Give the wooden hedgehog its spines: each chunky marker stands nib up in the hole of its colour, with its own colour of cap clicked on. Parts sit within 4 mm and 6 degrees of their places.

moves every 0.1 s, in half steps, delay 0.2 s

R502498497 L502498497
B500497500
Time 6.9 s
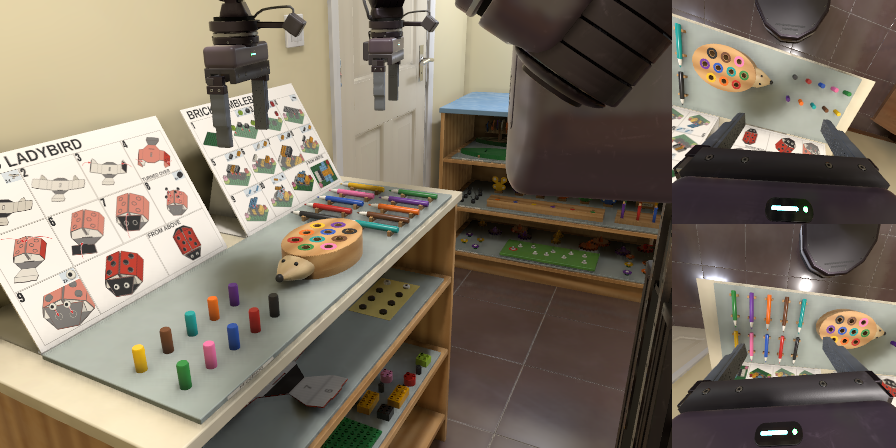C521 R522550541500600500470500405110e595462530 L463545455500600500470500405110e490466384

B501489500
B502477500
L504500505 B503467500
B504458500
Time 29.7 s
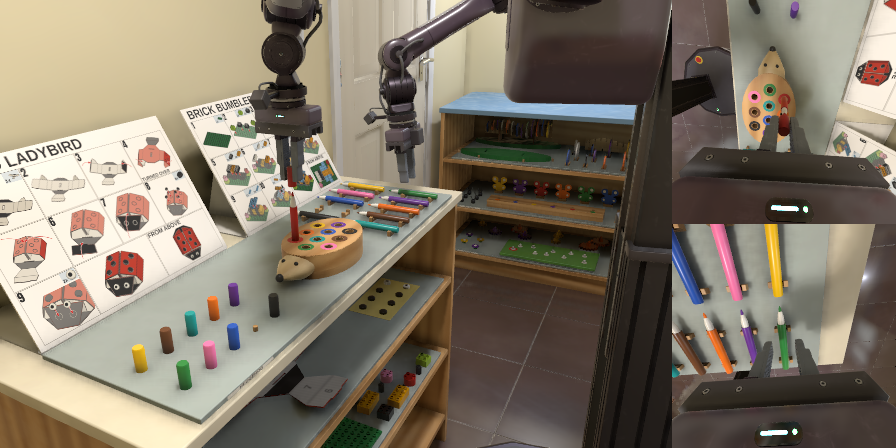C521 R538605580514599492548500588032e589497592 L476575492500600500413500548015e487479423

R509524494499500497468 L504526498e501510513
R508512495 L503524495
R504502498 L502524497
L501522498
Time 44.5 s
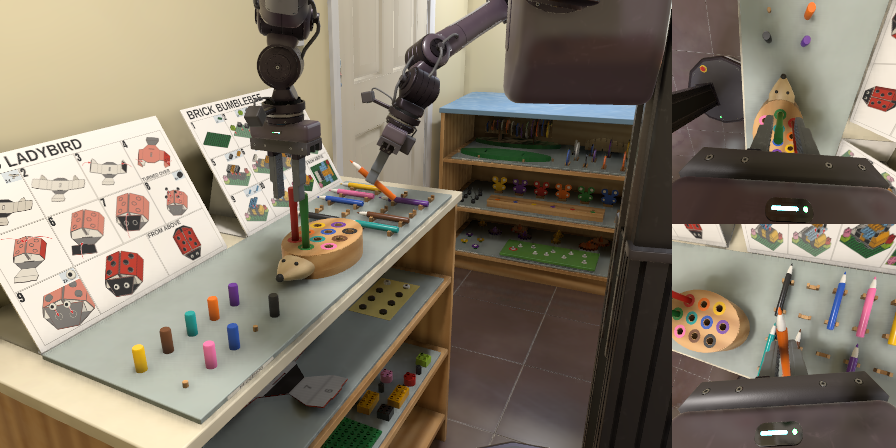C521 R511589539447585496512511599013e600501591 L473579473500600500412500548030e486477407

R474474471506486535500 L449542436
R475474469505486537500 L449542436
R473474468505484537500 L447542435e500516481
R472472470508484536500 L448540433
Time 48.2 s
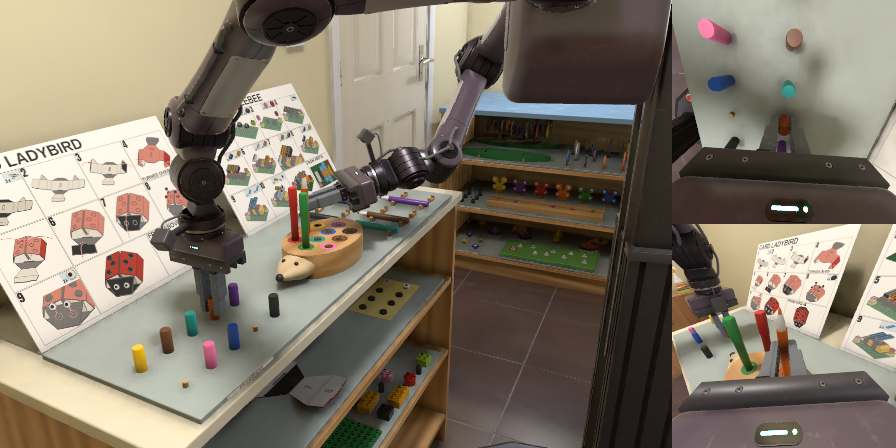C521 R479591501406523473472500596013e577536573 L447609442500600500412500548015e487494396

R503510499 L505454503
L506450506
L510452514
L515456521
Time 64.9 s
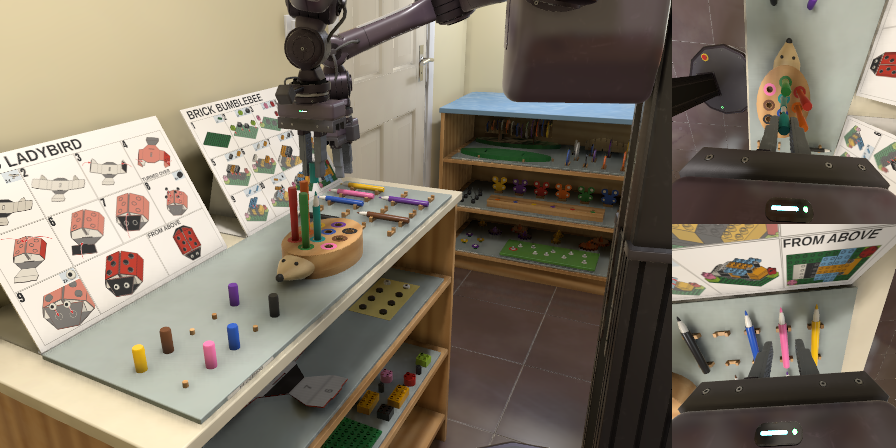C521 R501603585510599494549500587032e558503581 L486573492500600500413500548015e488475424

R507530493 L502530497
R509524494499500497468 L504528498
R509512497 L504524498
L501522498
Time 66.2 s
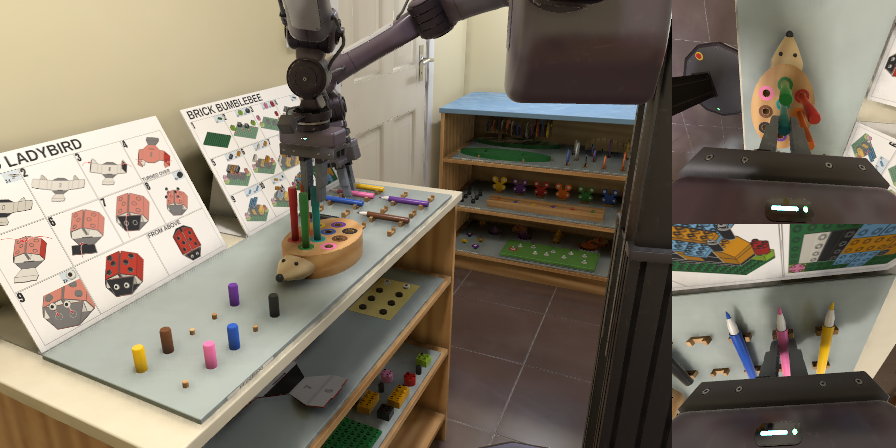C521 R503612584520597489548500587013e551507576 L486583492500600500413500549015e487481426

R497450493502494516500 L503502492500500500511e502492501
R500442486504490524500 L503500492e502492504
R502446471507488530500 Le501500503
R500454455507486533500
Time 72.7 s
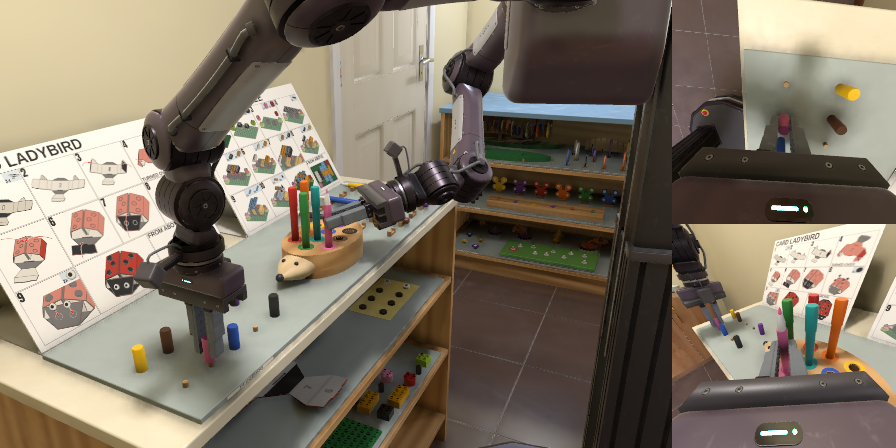C521 R490592483406522473472501596013e569540565 L452608411500600500413500548015e497493370

R503504502500500500500 L512446515e503474495
L516452527
L519458536
R504496500 L523468541
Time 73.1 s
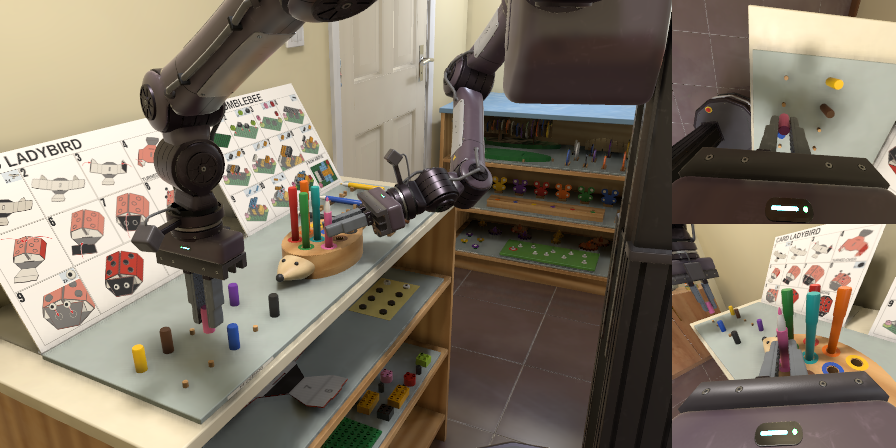C521 R490595483406522473472500596022e569542565 L454595413499600500413499548015e498487367

R512494503 L527476543
R536486511500502493500 L529478547
R556480524499506487500 L530478550
R555484552497512479500e530464546 L528478549
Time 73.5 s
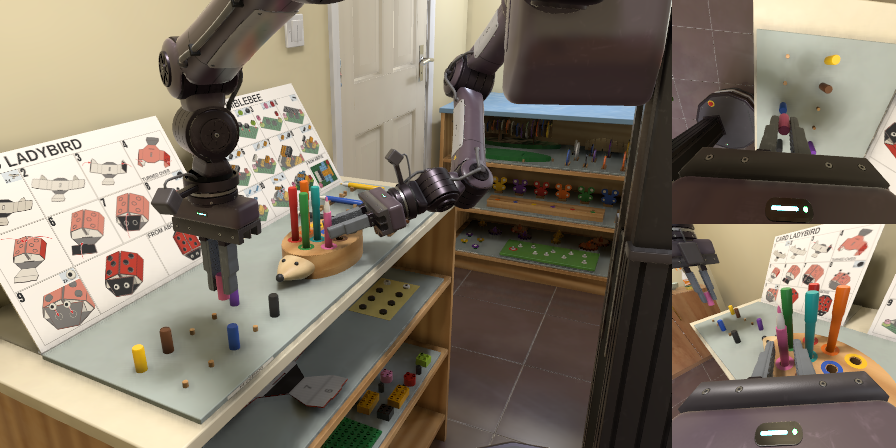C521 R492594484406523473472500596026e571541567 L459589422500600500412500548015e497485369

R540492574495514471506e531444558 L528478549
R522500588496514466500e535428563 L528480549501500498500
R509504594496514466500e539422558 L529482547
R505506596497516467500e540418552 L527480546
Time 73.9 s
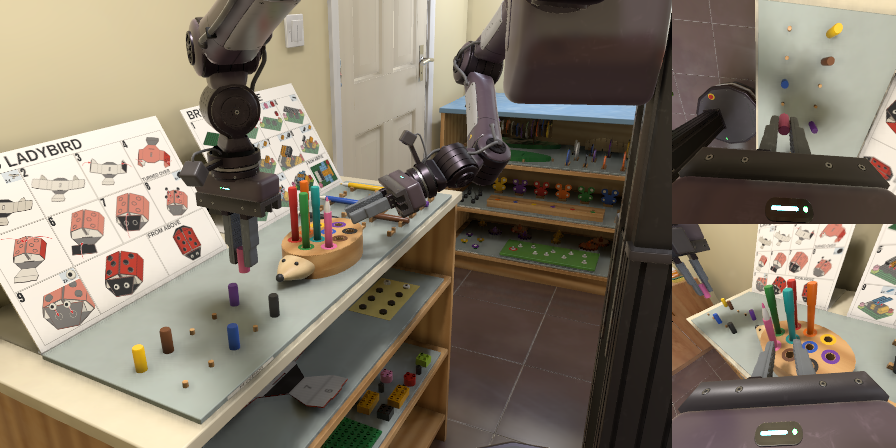C521 R502591494410537479480506598026e577534575 L464585432499600500412500548015e495484373

R506508594497516467500 L527480546
R506506594496514466500 L527480546
R506506594496514466500 L528480545
R509508594496514466500 L528480545e487490539
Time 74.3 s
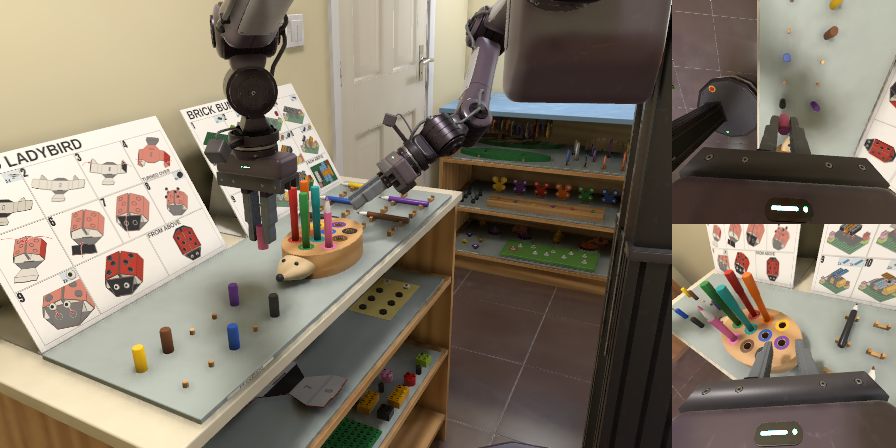C521 R503593518422561489496513599032e589512588 L470580444500600500412500548015e492483380

R509508594496514466500 L527480546e487478542
R507508595497516465500 L527480546e490470546
R509510594497516465500 L527482546e491478544
R509508594497516465500 L527484546
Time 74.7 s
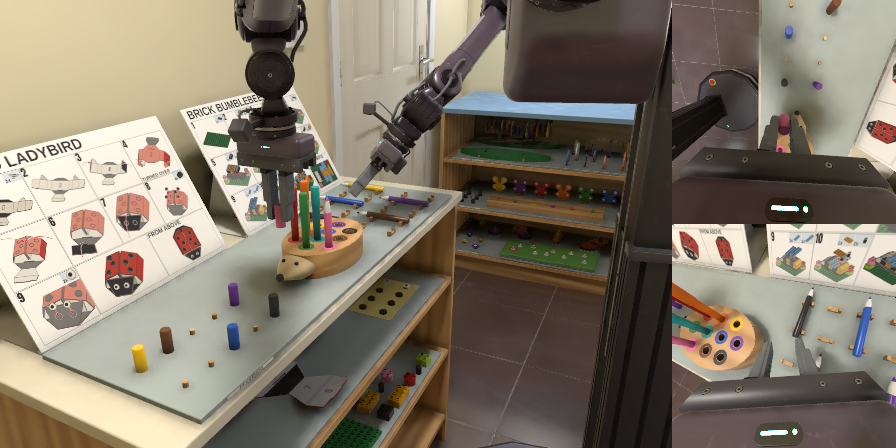C521 R503594537436577494509515598032e595503591 L475576453500600500412500548015e490480386

R507506593497514465500 L527484546
R508508591497514465500 L529488547e495478549
R508508591497514465500 L529490547e497474556
R508506591497514465500 L527492546
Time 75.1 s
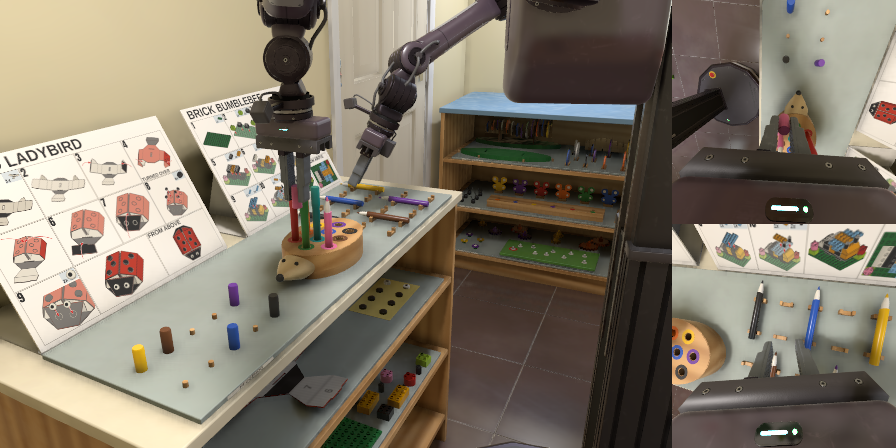C521 R505596561461592498526513596032e593499592 L482572466500600500412500548015e487475399

R507506593498514466500e439498494 L527494546
R507506593498514466500 L527498543
R506504590497514467500 L524498540
R506502575497514472500 L520500532
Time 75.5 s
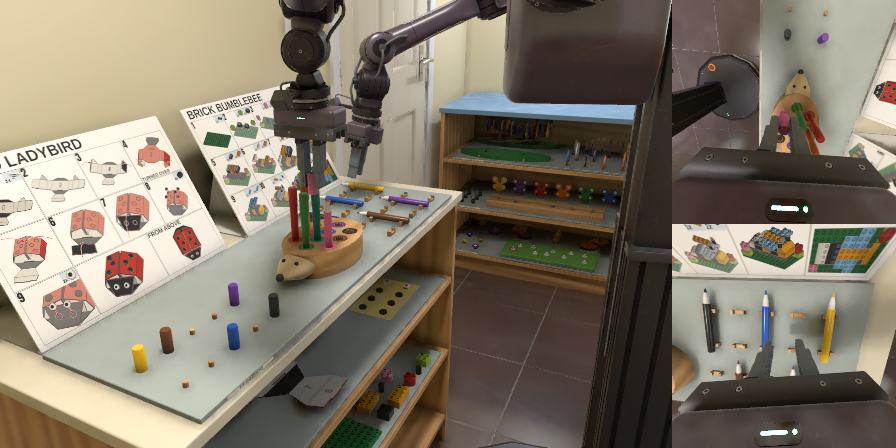C521 R506598580483599498538508592032e585498591 L487571475500600500412500548015e487473407

R505500558498510477500 L516500523
R504498531500506488500 L511500509
R505498508502502497500
hold
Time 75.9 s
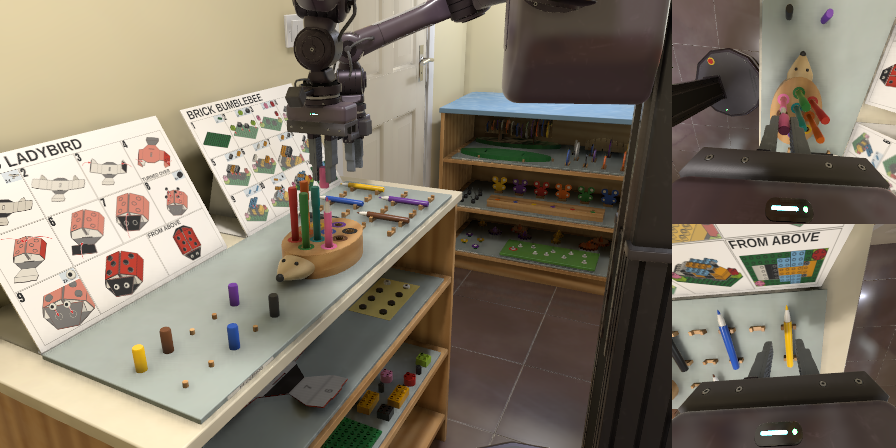C521 R506599598505600496548501588032e569500587 L491571484500600500413500548015e487474415

R502498497 L502498497
hold
hold
hold
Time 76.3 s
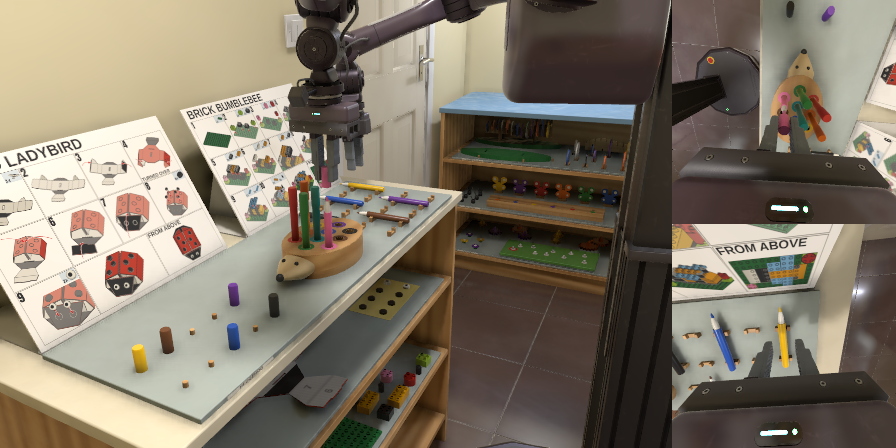C521 R507599599506600496549500587032e569500587 L492571484500600500413500548015e487475415

R502498494 L500500496
hold
hold
L502498497
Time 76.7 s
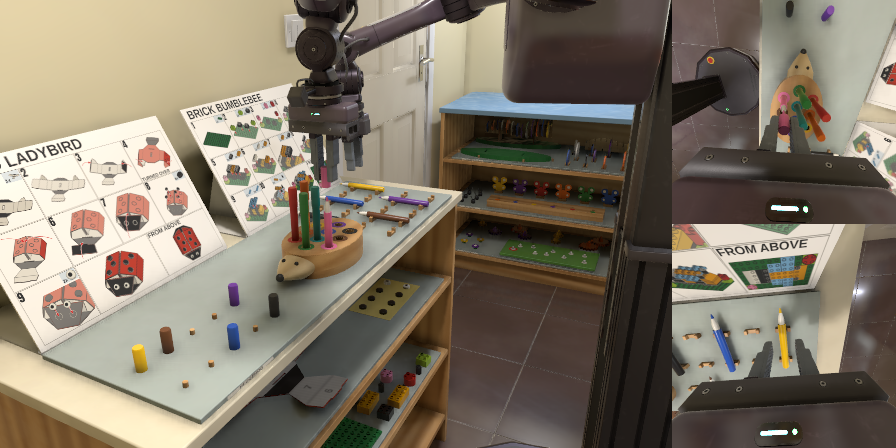C521 R507599598506600496548500587032e569500587 L491571484500600500413500548015e487475415

hold
R503510495498500496500 L502504497
R508530491493500488500 L500518496
R512542489490500482500 L500528496
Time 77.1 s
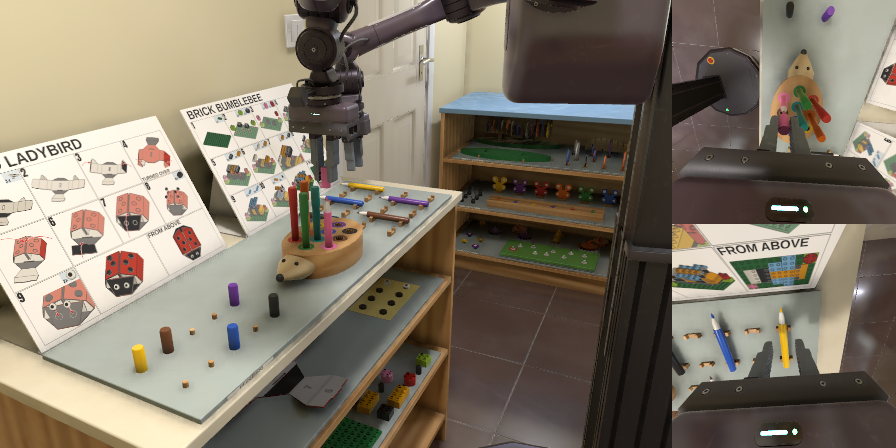C521 R507600598507600496549500587032e568500586 L492572483500600500413500548015e487475415

R511544490490500482500e424524456 L499532497
R510536492494500487500e441518459 L502532497
R506524494 L502528497
R509518494500500500468 L505530496
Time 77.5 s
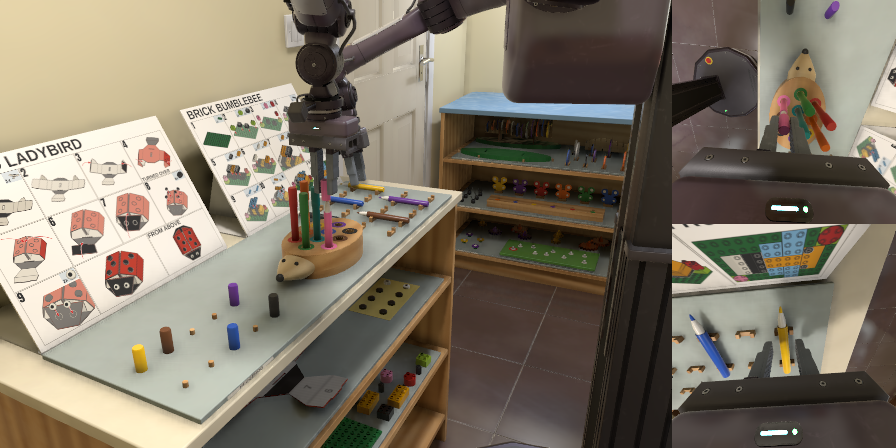C521 R508610597520597489549500587032e555505579 L491578483500600500413500548015e486478416

L505542496
L502550494
L500558493
R496502500 L501560491
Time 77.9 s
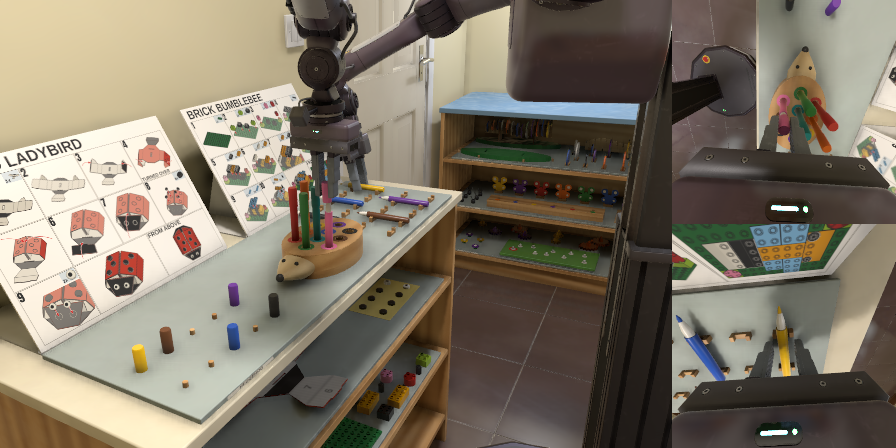C521 R510612596519598489549500587015e554507578 L492579484500600501412499548015e486479416

hold
hold
L504510498
hold
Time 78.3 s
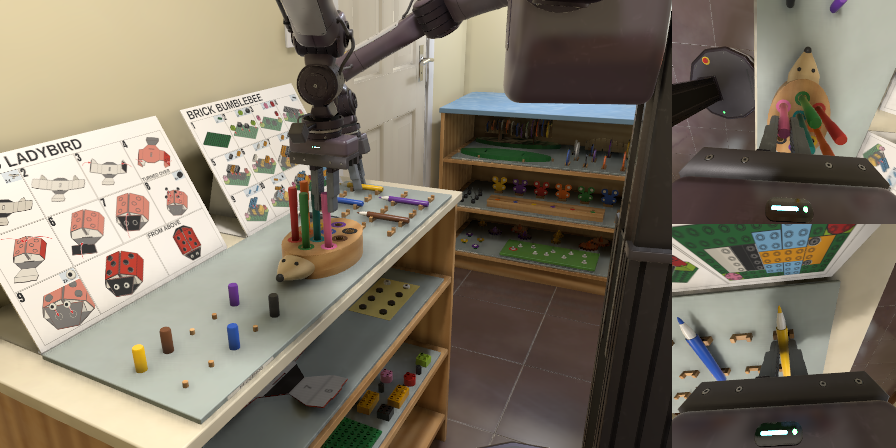C521 R510612596520597489549500587013e554507578 L491585483500600500413500548015e486483417

R499488497501498503500 L502508497
R500460496501496510500 L502502497
R500442486502492518500 L504500498502500501511
R499440468506488528500
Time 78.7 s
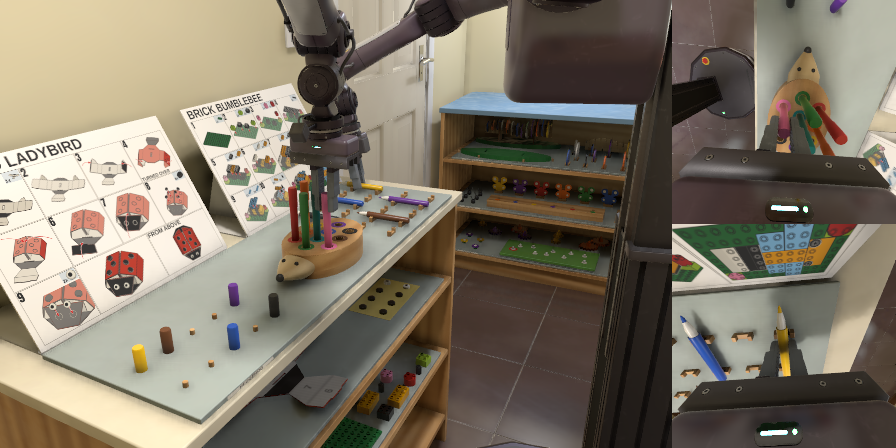C521 R509609596517598490547501588013e559504582 L491585483500600500413501548015e486482417

R495448449507486533500
R492462435506486535500 L502500497
R489474429504486534500 L501496498
R489478429504486534500 L501490498e502488504
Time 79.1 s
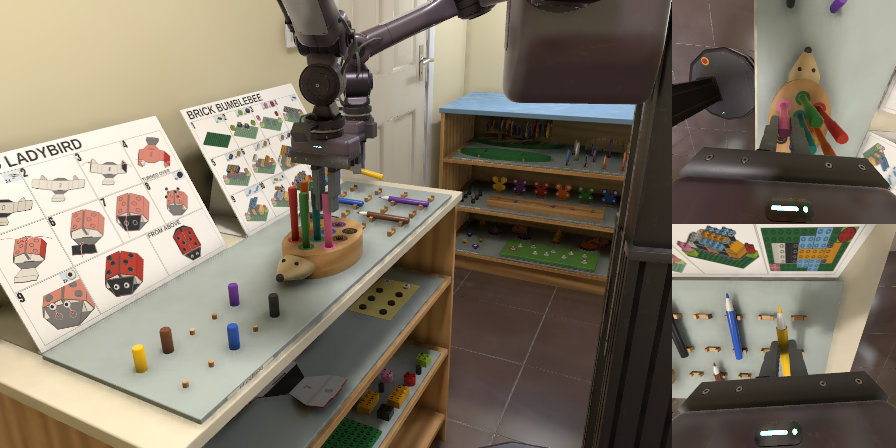C521 R508598587494600496537507593013e580497590 L492585483499600500413499548015e486482417

R489476429503484535500 L499472497
R491476430505484537500 L500444496
R492476428506486535500 L485444479500500500514
R493476429506486535500 L460472448
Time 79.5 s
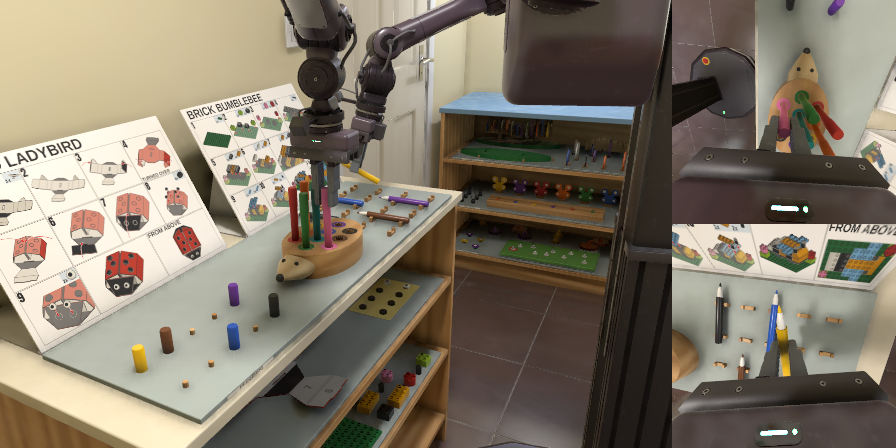C521 R505593573471596497525511596013e591496592 L491581483500600500413500548023e486480417

R491476430506486535500 L441500429
R489476429504486534500 L436518423
R489476429504484534500 L436526423e503508447
R491476430506484535500 L436528423e505504451
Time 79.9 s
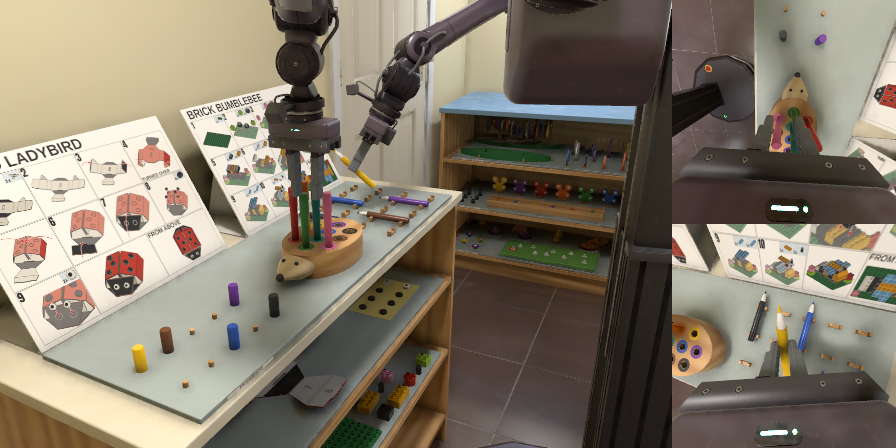C521 R503588556445583496510511599013e602496592 L480577469500600500413500548030e487477402

R491476432506486535500 L437526424e507506452
R491476432505486537500 L438526422e508512455
R491474430505486537500 L437528421e508510462
R489474429506486535500 L434528422
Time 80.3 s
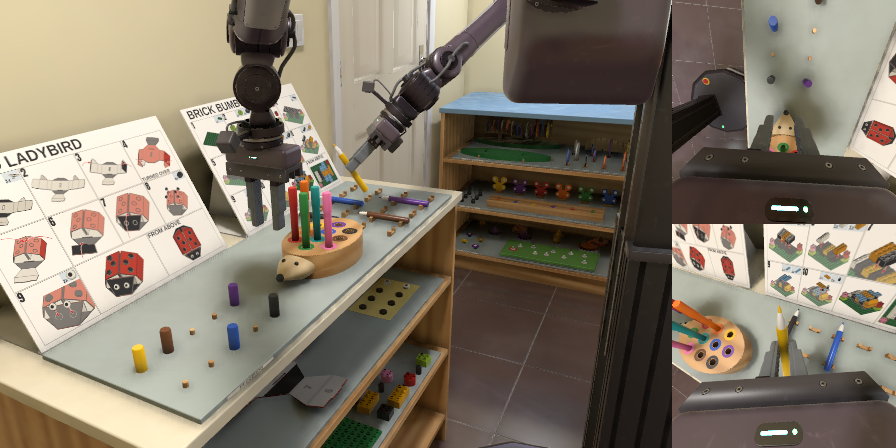C521 R501583541426566492496508600013e603498591 L465583453500600500413500549030e488478391

R491476437505486532500e458536495 L435528424
R493480448505488529500 L437528424e504524479
R496484466503494521500 L438528422e504532479
R501494484502498508500 L437526424e501528491
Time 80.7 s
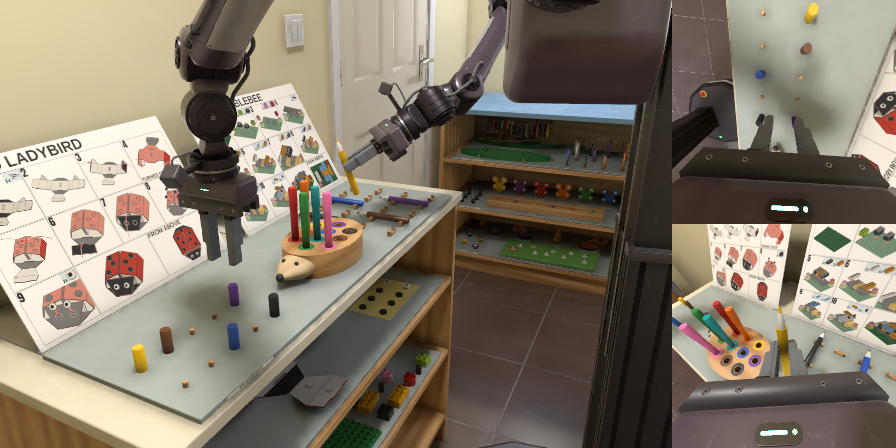C521 R499578527413547486485501599013e596505590 L451590435500600500413500549030e490481385

L437526424e499534497
L437526424
R500498500 L443524430
R500498500 L453518444
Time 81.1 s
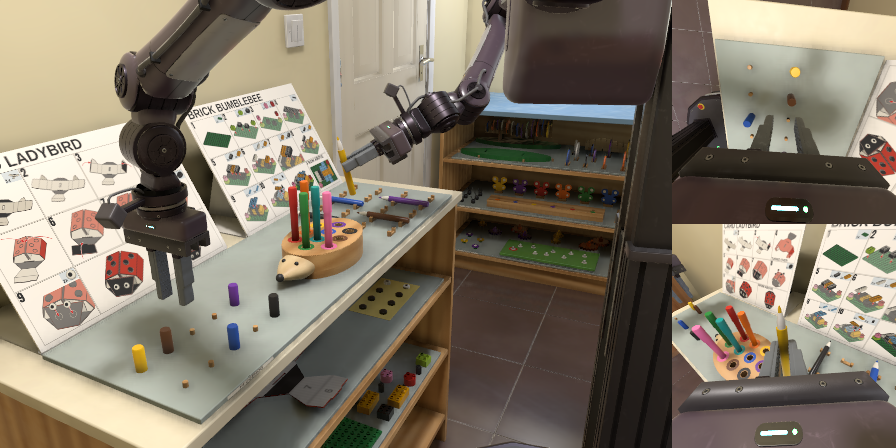C521 R499577525411544486484500599013e595507590 L436596418500600500413500548030e490488383

L469512463e495530516
L489504484
hold
hold
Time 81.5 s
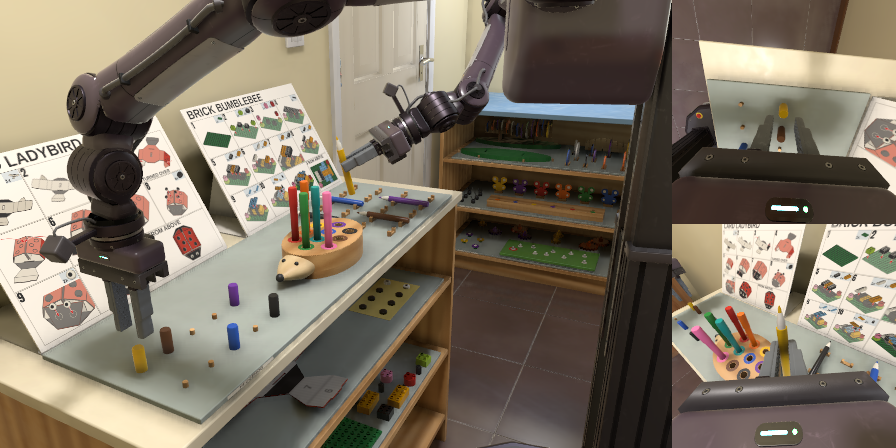C521 R498577525411544486484500599013e595507590 L428599409500600500413500549030e490492385

hold
hold
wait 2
L504498500
R503498502
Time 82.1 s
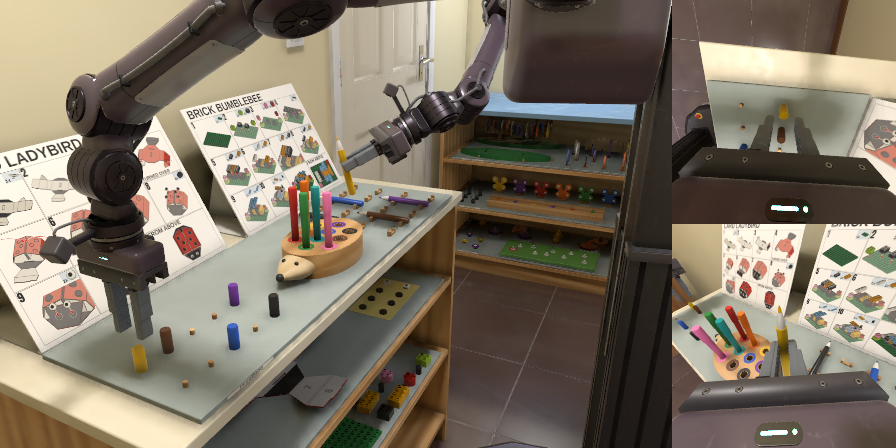C521 R498577525411544486484500599013e595507590 L429599409500600500413500549030e490493384

hold
R503500499
R499500494499500502500 L503502499
R482504476498496511500 L503518499
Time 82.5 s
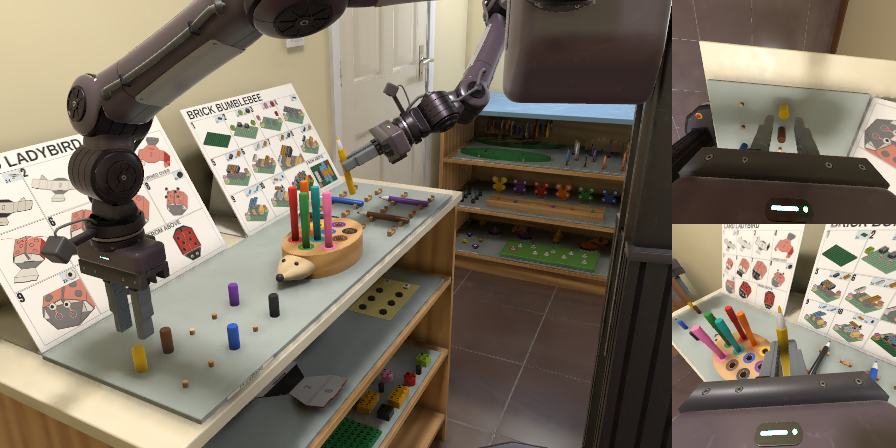C521 R499577525411544486484500599013e595507590 L429599410500600500413500549030e490493384

R463508457497490519500 L504534500
R449512443495486526500 L502540501
R446516436494486527500 L502536501
R460522451495490518500 L503528499
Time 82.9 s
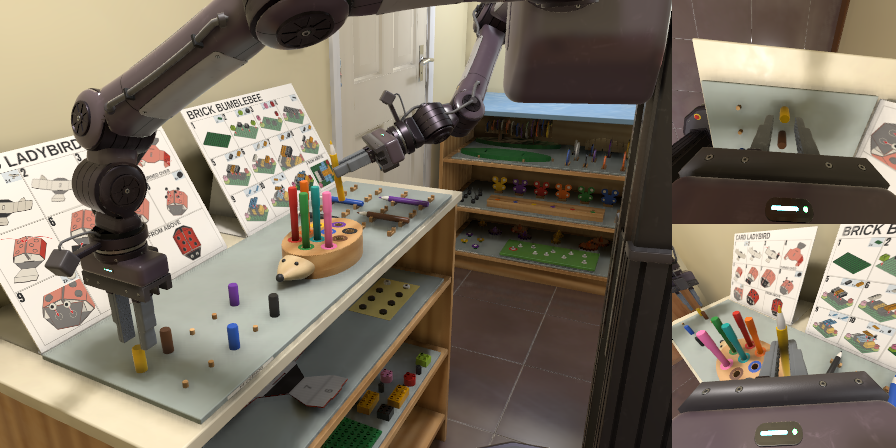C521 R491579517408532478477500597013e586515587 L429606410500600500413500549030e489497387

R480526473498494511500 L503520499500500500470
R495524490 L506510499
R501522498 L504500500
R502520501
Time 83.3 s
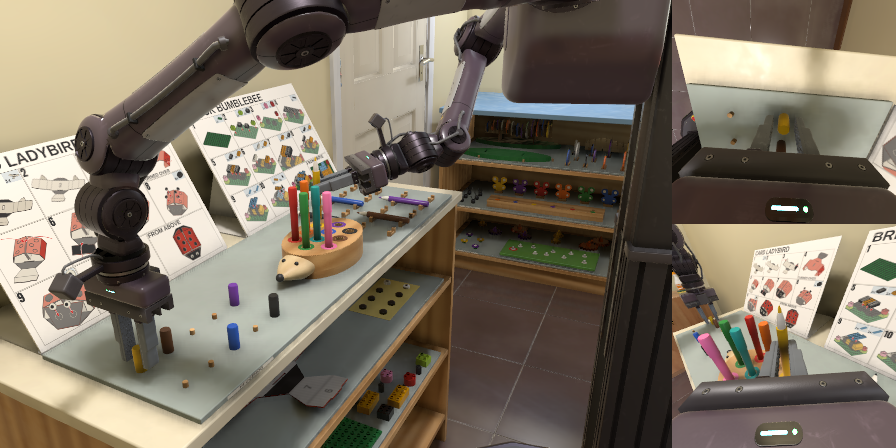C521 R484585510406522473472500596013e578524581 L429611409500600500413500549030e489500389

R502518501
hold
hold
hold
